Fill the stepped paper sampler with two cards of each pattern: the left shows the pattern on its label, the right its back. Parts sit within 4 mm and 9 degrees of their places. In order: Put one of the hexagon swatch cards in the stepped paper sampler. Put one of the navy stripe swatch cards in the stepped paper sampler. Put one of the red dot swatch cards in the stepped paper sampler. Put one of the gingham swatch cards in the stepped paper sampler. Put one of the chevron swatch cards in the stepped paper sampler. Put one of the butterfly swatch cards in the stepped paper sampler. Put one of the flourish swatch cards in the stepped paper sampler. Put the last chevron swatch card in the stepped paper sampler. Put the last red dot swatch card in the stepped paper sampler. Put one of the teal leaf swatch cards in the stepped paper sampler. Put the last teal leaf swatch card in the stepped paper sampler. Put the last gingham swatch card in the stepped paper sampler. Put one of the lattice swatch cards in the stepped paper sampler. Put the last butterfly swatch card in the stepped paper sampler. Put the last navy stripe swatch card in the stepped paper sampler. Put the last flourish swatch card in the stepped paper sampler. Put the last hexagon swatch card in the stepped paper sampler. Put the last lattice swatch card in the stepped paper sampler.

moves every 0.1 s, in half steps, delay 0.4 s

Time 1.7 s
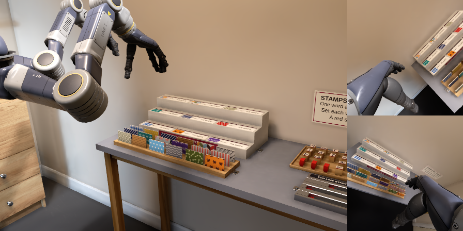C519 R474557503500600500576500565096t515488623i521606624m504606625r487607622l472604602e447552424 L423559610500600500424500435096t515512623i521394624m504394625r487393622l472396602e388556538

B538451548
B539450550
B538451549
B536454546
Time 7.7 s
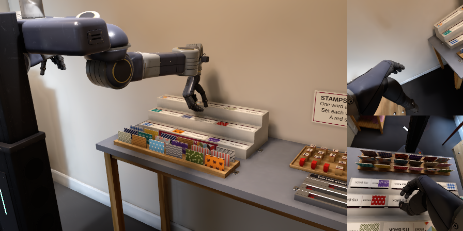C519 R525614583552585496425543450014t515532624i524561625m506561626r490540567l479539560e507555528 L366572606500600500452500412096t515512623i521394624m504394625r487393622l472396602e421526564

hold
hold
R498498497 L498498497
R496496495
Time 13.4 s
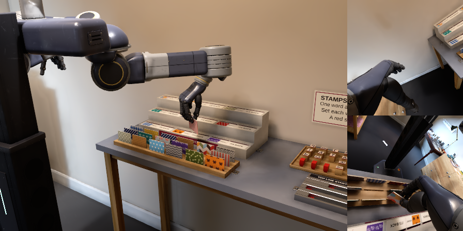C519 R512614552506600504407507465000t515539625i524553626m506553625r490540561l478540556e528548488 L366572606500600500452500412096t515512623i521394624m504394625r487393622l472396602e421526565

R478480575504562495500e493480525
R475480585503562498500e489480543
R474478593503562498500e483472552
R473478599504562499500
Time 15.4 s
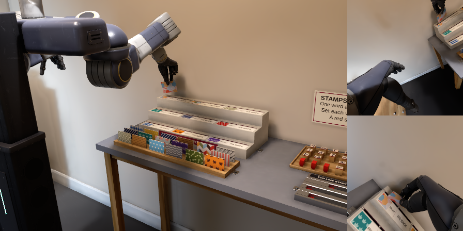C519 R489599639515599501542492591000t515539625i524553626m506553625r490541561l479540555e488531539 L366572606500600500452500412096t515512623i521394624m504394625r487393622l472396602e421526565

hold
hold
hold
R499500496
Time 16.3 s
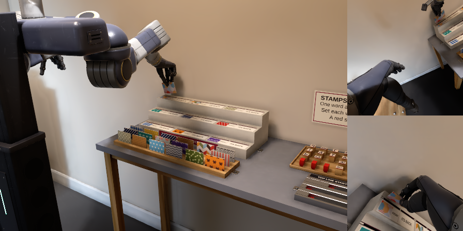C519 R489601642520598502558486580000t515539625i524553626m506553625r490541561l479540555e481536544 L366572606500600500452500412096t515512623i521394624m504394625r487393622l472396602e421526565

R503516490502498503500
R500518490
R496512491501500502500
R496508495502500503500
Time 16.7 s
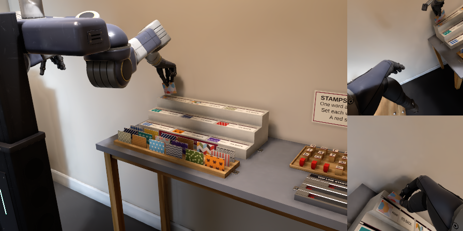C519 R489601641520598502558486580000t515539625i524553626m506553625r490541561l479540555e481535544 L366572606500600500452500412096t515512623i521394624m504394625r487393622l472396602e421526565

R497506500504500505500
R502508499506500508500
R508508497508498511500
R510508493509498513500
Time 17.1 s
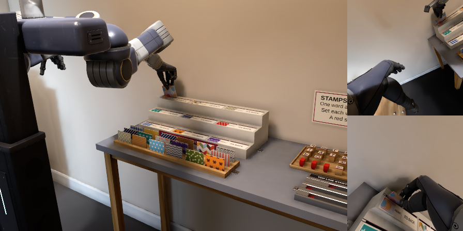C519 R489605640518598503558486580000t515539625i524553626m506553625r490541561l479540555e484536543 L366572606500600500452500412096t515512623i521394624m504394625r487393622l472396602e421526565

R509508491508498511500
R505504494505500506500
hold
hold
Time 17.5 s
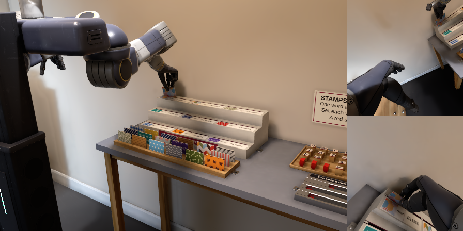C519 R489607641513599507558487580000t515539625i524553626m506553625r490541561l479540555e487537541 L366572606500600500452500412096t515512623i521394624m504394625r487393622l472396602e421526565

R498500497m500499500
R496500495t500501500i500499500
Rt500499500i500501500m500501500
R498496494500498500500t500497500i500502500m500502500
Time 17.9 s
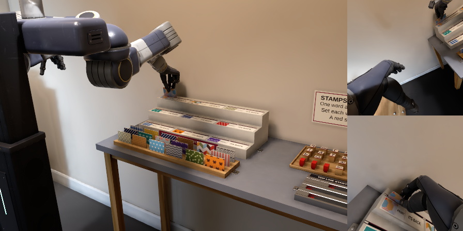C519 R490608640507599511559487580000t515539625i524553626m506553625r490541561l479540555e490537539 L366572606500600500452500412096t515512623i521394624m504394625r487393622l472396602e421526565

R496480495500492500500t500496500i500503500m500503500
R496464495498482501500t500495500i500504499m500504499
R496468491495464504500t500496500i499506499m500505499r500500502l500500502e531490478
R495482486491448504500i499504500r500499503e538504475
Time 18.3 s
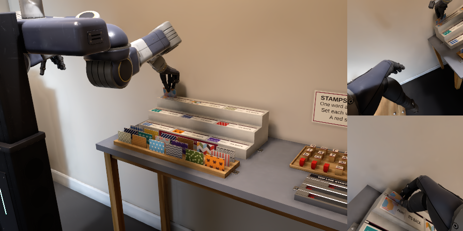C519 R490608640507599511559487580001t515538625i524555626m506555626r490541561l479540555e490537539 L366572606500600500452500412096t515512623i521394624m504394625r487393622l472396602e421526565

R490494483486442505500i500502500l500500503
R485498479484442505500r500500502
R480502473482442503500r500500502
R475506466483440500500r500500502l500499501
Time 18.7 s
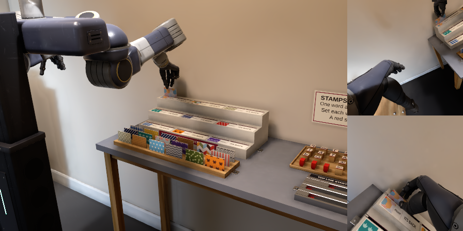C519 R489603638504600509542490590012t515533625i524560625m506560625r490541562l479540556e495534536 L366572606500600500452500412096t515512623i521394624m504394625r487393622l472396602e421526565

R469508461486440498500
R465510456489440495500r500500501l500499501e506524495
R463514453492440496500e506520495
R461516449493438498500e505518496
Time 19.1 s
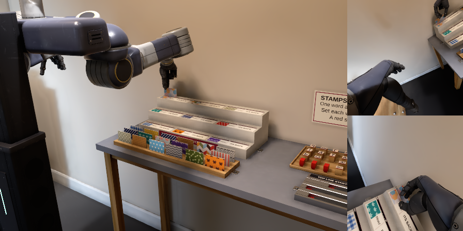C519 R485603633499600497499503600013t515533624i524561625m506561625r490540565l479540558e501540532 L366572606500600500452500412096t515512623i521394624m504394625r487393622l472396602e421525565

R458520446493438498500
R457522445495440496500
R456522443498440497500
R458522442499440498500e503520498
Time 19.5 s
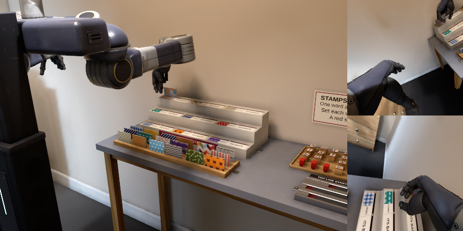C519 R479605625504599491461510591013t515533625i524561625m506561625r490540566l478539559e504545531 L366572606500600500452500412096t515512623i521394624m504394625r487393622l472396602e421526565

R460522445500440500500e500518500
R463522450500438503500e494522505
R467520455501438504500
R471518460501440504500
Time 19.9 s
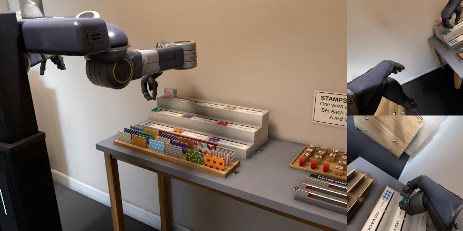C519 R469611612512599491421514559013t515533625i524561625m506561625r490540566l478539559e506550529 L366572606500600500452500412096t515512623i521394624m504394625r487393622l472396602e421526565

R472520461499440506500
R474518464500440507500e477518516
R477518465499440508500e474512519
R477518465499440508500e469514525
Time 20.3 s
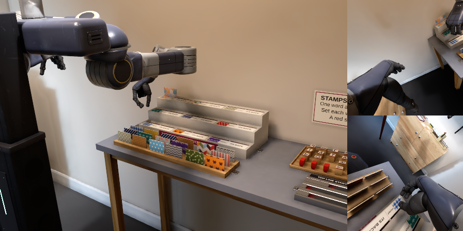C519 R461615602512599498402513518013t515533625i524561625m506561625r490540566l478539559e505554529 L366572606500600500452500412096t515512623i521394624m504394625r487393622l472396602e421526565

R474522464497440510500e465518523
R473524463494442509500e460516527
R472530461493442510500e456518527
R472534461493442508500
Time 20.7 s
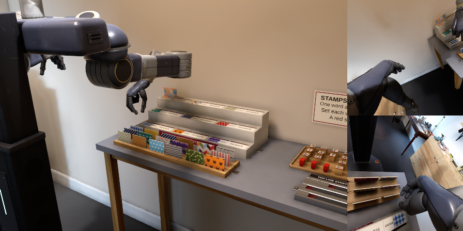C519 R456619595508600502403508478013t515533625i524561625m506561625r490540566l478539559e501558532 L366572606500600500452500412096t515512623i521394624m504394625r487393622l472396602e421526565

R478534469495454506500
R484530477494470505500
R493518488497484502500
hold
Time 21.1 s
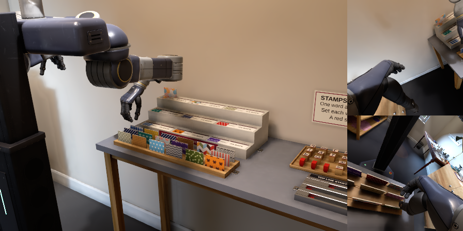C519 R450626587499600499425498433013t515533625i524561625m506561625r490540566l478539559e494562537 L366572606500600500452500412096t515512623i521394624m504394625r487393622l472396602e421526565

R500498497500500500500
R500498497
R499500498
R499512498
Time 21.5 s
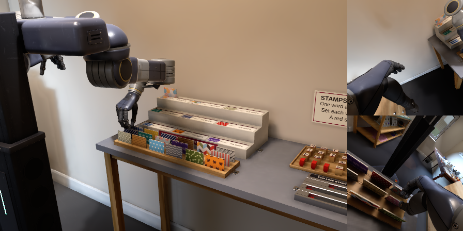C519 R447631583496600495441494420013t515533625i524561625m506561625r490540566l478539559e487566540 L366572606500600500452500412096t515512623i521394624m504394625r487393622l472396602e421526565

R500524497
R502526496
R500520497t500505500i500496500m500496500
R500510497i500495500m500495500
Rt500505500i500495500m500495500
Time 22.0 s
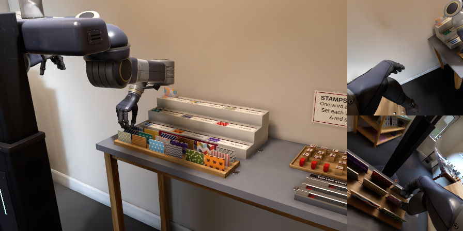C519 R447633583496600495440494420013t515533625i524561625m506561625r490540566l478539559e486566540 L366572606500600500452500412096t515512623i521394624m504394625r487393622l472396602e421526565

Rt500505500i500495500m500495500
Rt500505500i500495500m500495500
Rt500505500i500495500m500495500
Rt500504498i499498499m500499499
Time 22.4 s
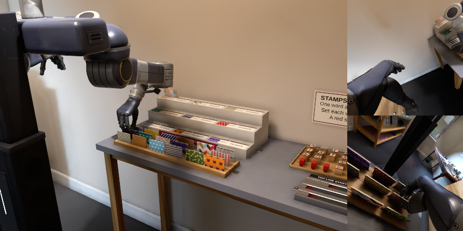C519 R447637583496600495440494420006t515537625i524557625m506557625r490540566l478539559e485569540 L366572606500600500452500412096t515512623i521394624m504394625r487393622l472396602e421526565

Rt500505498r500500498l501500498
R499496498r500500497
R499478498l501500497
R500454497r500500497e511474502
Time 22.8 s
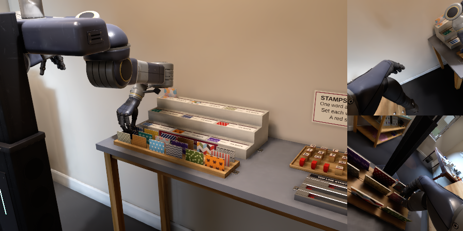C519 R447637583496600495440494420000t515539626i525553626m507553626r490540566l478539559e485569540 L366572606500600500452500412096t515512623i521394624m504394625r487393622l472396602e421526565

R500430497503502498500e523460498
R502418496505508496500e533458491
R519432496506528495500m499498499r500501499l500501499e553470474
R540456498508550494500e572484453
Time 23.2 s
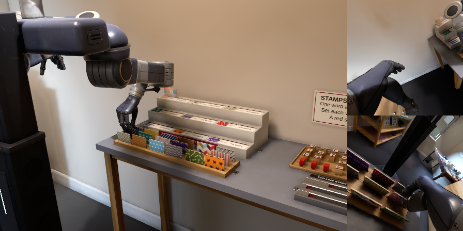C519 R447634583496600495440494420000t515540625i524554625m507555625r490540563l479539556e486568540 L366572606500600500452500412096t515512623i521394624m504394625r487393622l472396602e421526565

R560472498510558493500e578488441
R570478501510560493500e571490438
R566482502507560492500e562490435
R556484502507560492500e550490443
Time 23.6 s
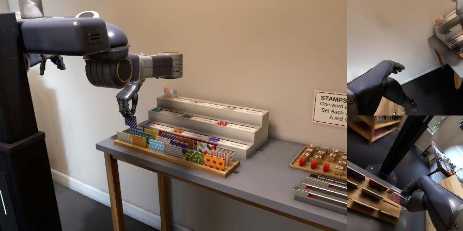C519 R450619583499600500429499430000t515540625i524554625m506555625r490540561l479540555e494560537 L365572606500600500452500412096t515512623i521394624m504394625r487393622l472396602e421526565

R547488500504560492500e543488447
R542490499504560492500e537490448
R540492501504560495500e532488449
R543492501504560495500
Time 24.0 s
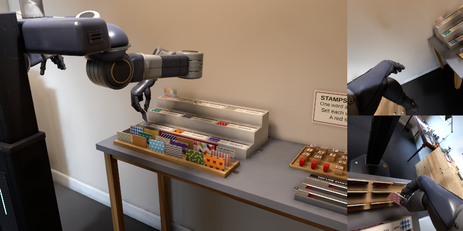C519 R464614584506600505405508468000t515540625i524554625m506555625r490541561l479540555e510557524 L366571606500600500452500412096t515512623i521394624m504394625r487393622l472396602e421525565

R551490502502560496500
R557490503502560496500
R564490503503560498500e520478456
R570490504502560499500
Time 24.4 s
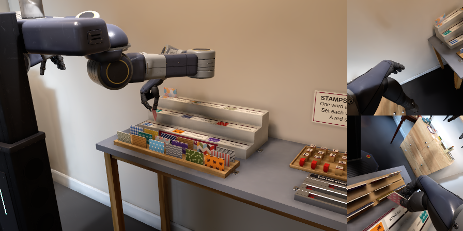C519 R474612584513599503402513514000t515540625i524554625m506555625r490541561l479540555e519554512 L366571606500600500452500412096t515512623i521394624m504394625r487393622l472396602e421525565

R575490505503560500500
R577490503506560501500
R576492502507560500500e510480463
R574494503507560500500e506472471
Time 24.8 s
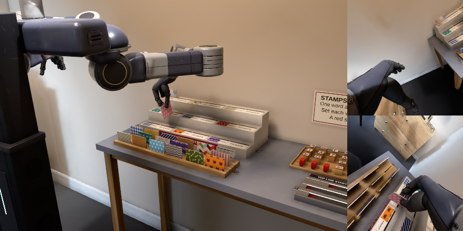C519 R488611585516599498419514556000t515540625i524554625m506555625r490541561l479540555e524551501 L366572606500600500452500412096t515512623i521394624m504394625r487393622l472396602e421526565

R570496504508560501500e504472475
R566498502510558500500
R563496501512558499500
R557500500513560498500
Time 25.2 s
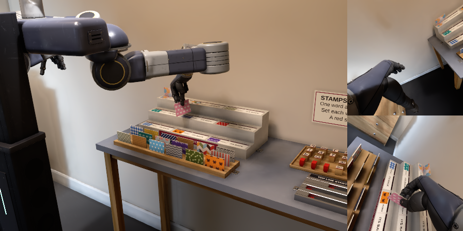C519 R505609586513599495452511587000t515540625i524554625m506555625r490541561l479540555e527547492 L366571606500600500452500412096t515512623i521394624m504394625r487393622l472396602e421525565

R550502501514560495500
R543504501514560495500e494472512
R533506501512558493500e494484519
R527508500514556492500
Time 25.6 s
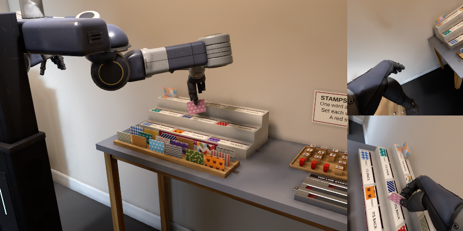C519 R518609587511599496489505599000t515540625i524554625m506555625r490541561l479540555e528541487 L366572606500600500452500412096t515512623i521394624m504394625r487393622l472396602e421526565

R518512501513550491500
R511512502510542493500
R504508499505524496500
hold
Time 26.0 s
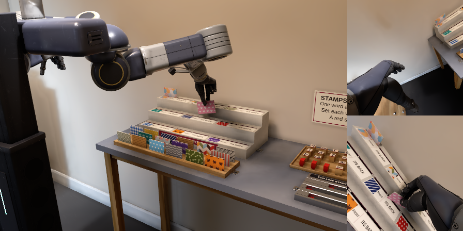C519 R529610587515599501537493592000t515540625i524554625m506555625r490541561l479540555e527536488 L366572606500600500452500412096t515512623i521394624m504394625r487393622l472396602e421526565

hold
hold
hold
hold
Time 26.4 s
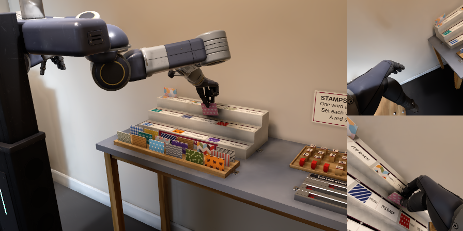C519 R532613588519598503558486580000t515540625i524554625m506555625r490541561l479540555e526540492 L366572606500600500452500412096t515512623i521394624m504394625r487393622l472396602e421526565

R497498500
hold
R497498500
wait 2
R494510499502502499500
R494520499503504500500e498510511
R492520496
R492512493
R493508498503500500500
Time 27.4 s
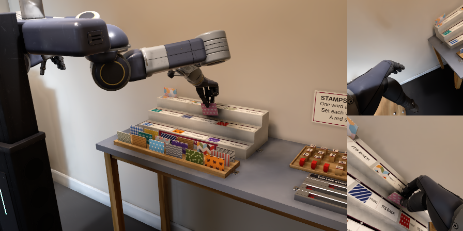C519 R532613588519598503558486580000t515540625i524554625m506555625r490541561l479540555e526540492 L366572606500600500452500412096t515512623i521394624m504394625r487393622l472396602e421526565

R496506501505500504500
R501508502507500510500
R506508498508498511500
R508508494508498511500
